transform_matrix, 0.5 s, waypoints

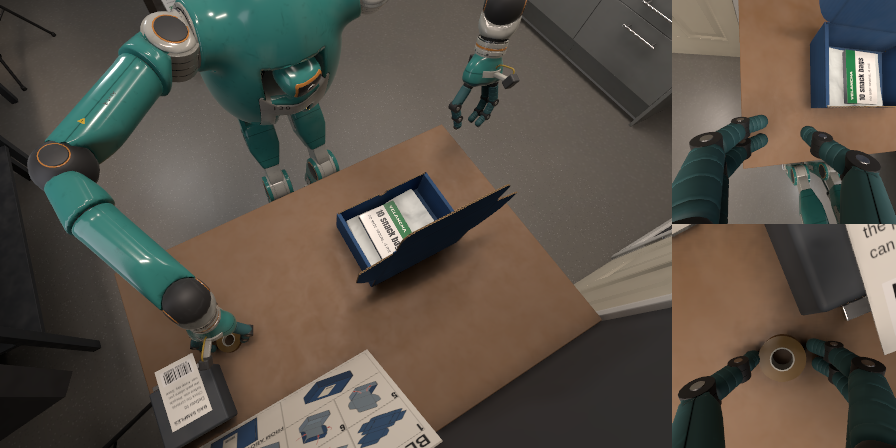R 615 -397 19, 16 -6 -98, -34 -94 0, 53, tips 0 -35 145, 12 32 147, -12 39 146. L 446 303 175, 32 -19 -93, -6 -98 17, 35, tips 0 27 146, 12 -26 147, -12 -25 147. Base. Camera 780 -229 808, -35 20 -92, 47 89 1
right matrix: 0.927 -0.338 0.165 0.615 -0.333 -0.941 -0.059 -0.397 0.175 0.000 -0.985 0.019; gripper: 0.053; thumb: 0.000 -0.035 0.145; index: 0.012 0.032 0.147; middle: -0.012 0.039 0.146
left matrix: 0.944 -0.063 0.322 0.446 -0.002 -0.983 -0.185 0.303 0.329 0.174 -0.928 0.175; gripper: 0.035; thumb: 0.000 0.027 0.146; index: 0.012 -0.026 0.147; middle: -0.012 -0.025 0.147
base: 0.000 0.000 0.000

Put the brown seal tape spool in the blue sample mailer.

right matrix: 0.926 -0.338 0.166 0.616 -0.334 -0.941 -0.055 -0.396 0.175 -0.004 -0.985 0.018; gripper: 0.044; thumb: 0.000 -0.032 0.146; index: 0.012 0.028 0.147; middle: -0.012 0.030 0.146
left matrix: 0.945 -0.063 0.322 0.446 -0.002 -0.983 -0.185 0.303 0.328 0.174 -0.929 0.175; gripper: 0.036; middle: -0.012 -0.026 0.147
